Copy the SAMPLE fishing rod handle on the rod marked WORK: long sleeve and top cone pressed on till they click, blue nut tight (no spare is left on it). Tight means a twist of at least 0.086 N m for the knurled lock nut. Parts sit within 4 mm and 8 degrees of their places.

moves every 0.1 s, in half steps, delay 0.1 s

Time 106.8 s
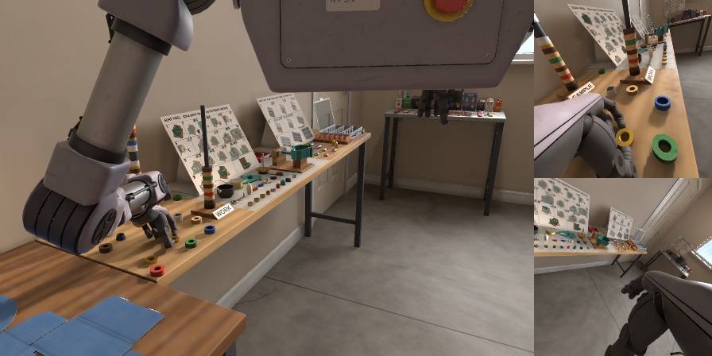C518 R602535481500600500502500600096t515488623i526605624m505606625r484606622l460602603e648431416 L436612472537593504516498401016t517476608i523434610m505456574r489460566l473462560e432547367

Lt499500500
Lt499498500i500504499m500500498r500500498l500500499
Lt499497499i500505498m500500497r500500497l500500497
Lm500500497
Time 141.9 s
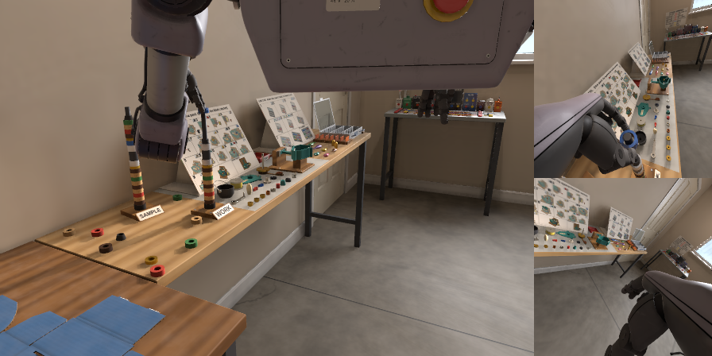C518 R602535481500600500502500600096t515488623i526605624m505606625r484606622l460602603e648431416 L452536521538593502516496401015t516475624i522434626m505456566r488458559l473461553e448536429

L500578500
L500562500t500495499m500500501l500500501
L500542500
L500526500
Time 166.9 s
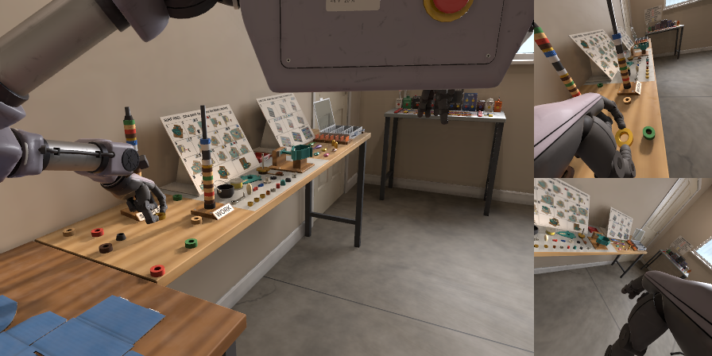C518 R602535481500600500502500600096t515488623i526605624m505606625r484606622l460602603e648431416 L435584458537593499502498400014t516474608i522435610m505456567r488459560l473461554e400515359

L515414560500494500500
L512416563499494498500i500504498m500500498r500499498
L508416564501494498500t501498499i500503499m500500499r500500499
L506416565502494499500t501499499m500500501r500501500
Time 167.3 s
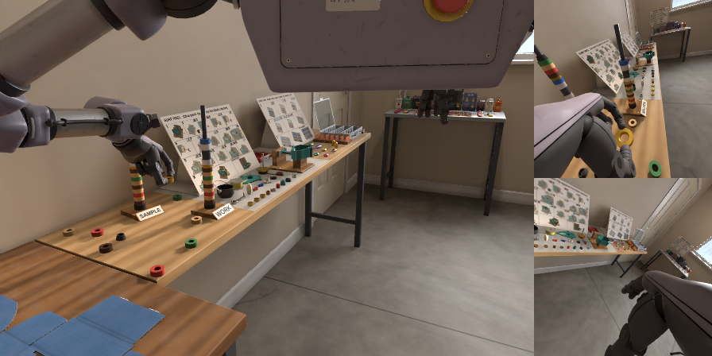C518 R602535481500600500502500600096t515488623i526605624m505606625r484606622l460602603e648431416 L438566472538593500507497400013t516474608i522436609m505456565r488458558l473461553e397514369

L502416566500494500500r500501502l500500501
L501418570500494500500t500499499m500500502
L498420573500494500500
L500426573500494500500
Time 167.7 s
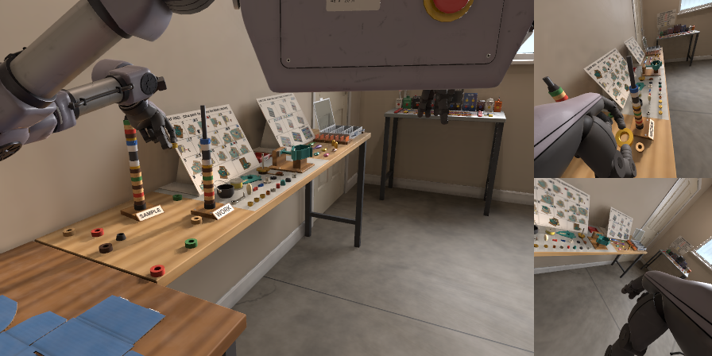C518 R602535481500600500502500600096t515488623i526605624m505606625r484606622l460602603e648431416 L439548486538592502512498401014t517474608i522435610m505456567r488459560l473461554e404524385

L505430577501494502500
L515436581501496502500
L527444586501496502500t500498500
L536460581t500498499i499504498
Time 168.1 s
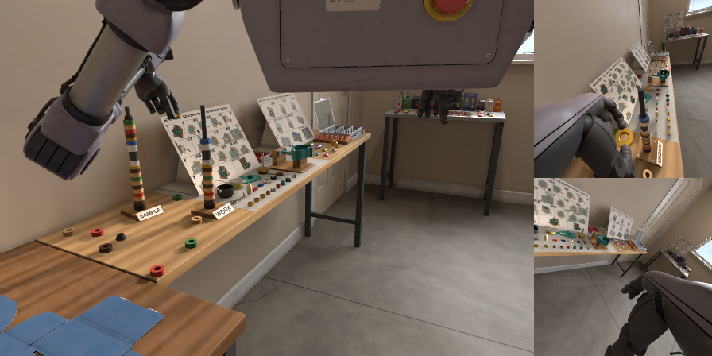C518 R602535481500600500502500600096t515488623i526605624m505606625r484606622l460602603e648431416 L441533503538592504515498401014t516474608i522435610m505456567r488459560l473461554e424534412

L543478571t501497499m500500499r500500499l500500499
L546492558m500500498r500499498
L541502542
L534504530t501498499i500503499
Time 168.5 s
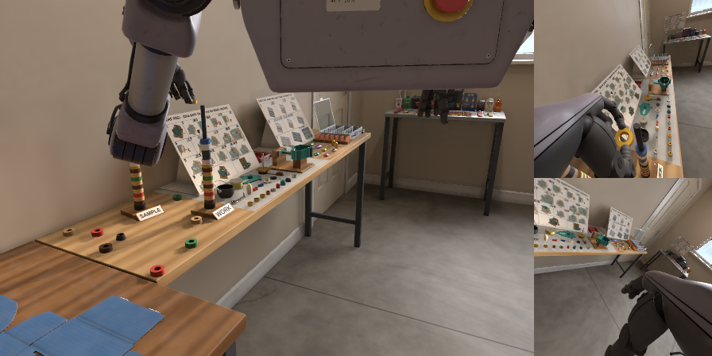C518 R602535481500600500502500600096t515488623i526605624m505606625r484606622l460602603e648431416 L450528517538593504516498401014t516474608i522436609m505456566r488458558l473461553e443534429

L522504519t500499499m500500501r500500501l500500501
L511504509m500500502r500501502
hold
hold
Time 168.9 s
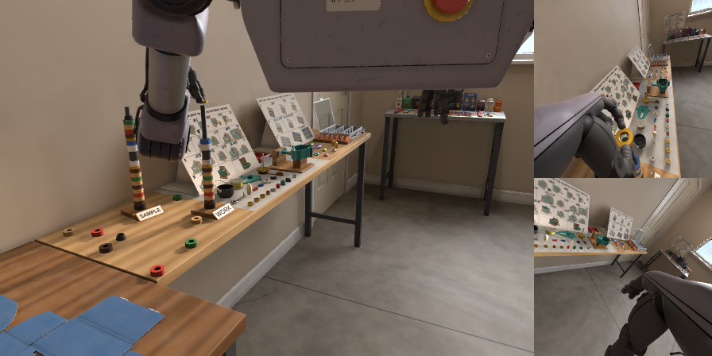C518 R602535481500600500502500600096t515488623i526605624m505606625r484606622l460602603e648431416 L454529521537593504516498401014t516474608i522436610m505456567r488459559l473461554e448534431

hold
L500504500
L498508501
L498510501
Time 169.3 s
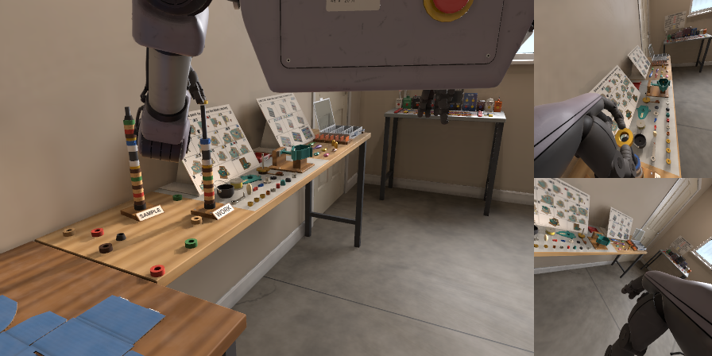C518 R602535481500600500502500600096t515488623i526605624m505606625r484606622l460602603e648431416 L454530521537593504516498401014t516474608i522436610m505456567r488459560l473461554e448535431

L500514500
L500526500
L500540500
L500558500
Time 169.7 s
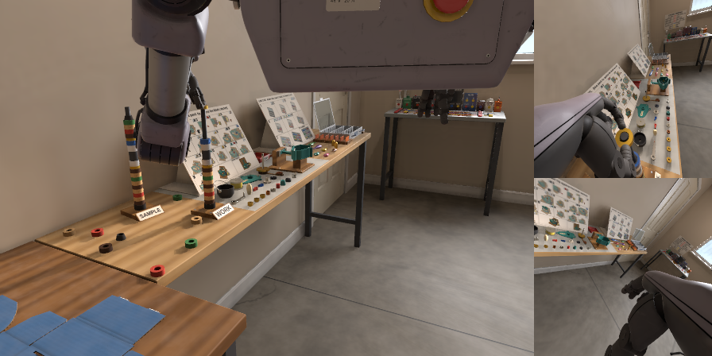C518 R602535481500600500502500600096t515488623i526605624m505606625r484606622l460602603e648431416 L454535521537593504516498401014t516474608i522436610m505456567r488459560l473461554e449537428

L500576500
L500576500
L500566500
L500548500
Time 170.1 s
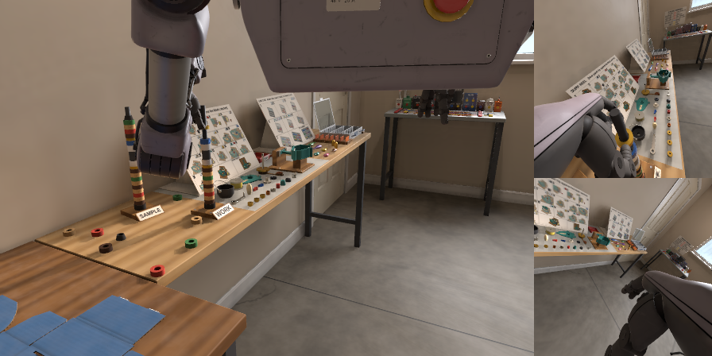C518 R602535481500600500502500600096t515488623i526605624m505606625r484606622l460602603e648431416 L454551521537593504516498401014t516475608i522436610m505456567r488459560l473461554e450541422

L499530498
L500514500
L500504500
hold
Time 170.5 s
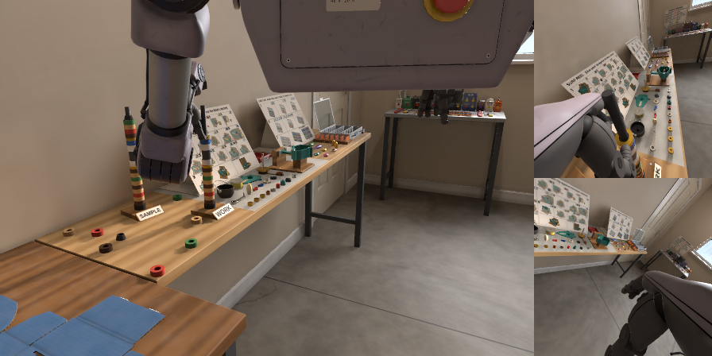C518 R602535481500600500502500600096t515488623i526605624m505606625r484606622l460602603e648431416 L454555521537593504516498401014t516474608i522436610m505456567r488459560l473461554e451543421

hold
Lt501499501i500501502m500500501r500500501
Lt500504507i500493510m500501502l500501501
Lt499515515i501477516m500501504r500500502
